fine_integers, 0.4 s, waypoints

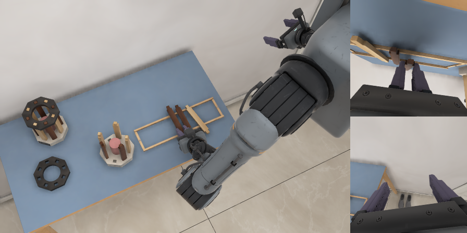R 317 -264 287, 77 -14 -62, -6 -99 15, 94. L 350 187 47, 74 -24 -63, 32 95 1, 20. Base. Camera -79 687 1493, 30 -33 -90, -70 -71 2
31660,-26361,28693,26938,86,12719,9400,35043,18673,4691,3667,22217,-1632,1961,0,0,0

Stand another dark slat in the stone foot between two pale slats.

31717,-26307,28686,26937,80,12721,9400,37701,20580,10982,7119,21945,1223,0,26,2,4
